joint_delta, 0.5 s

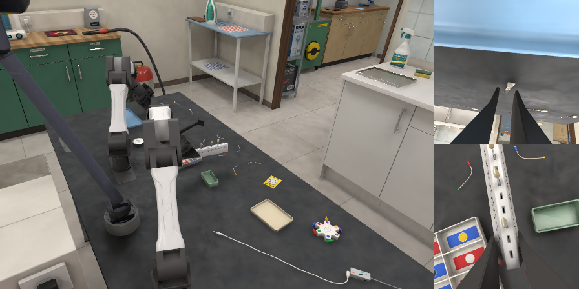R joints 74 48 56 67 120 -106, 318 157 85, 52 -1 -85, -3 -100 0, 27. L joints -70 45 68 55 53 -69, 292 739 18, 63 -4 -78, 5 100 -1, 18. Camera -62 -728 727, 40 75 -53, 89 -45 3

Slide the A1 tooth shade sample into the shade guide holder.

R500500500500500500495 L498500512484493498500
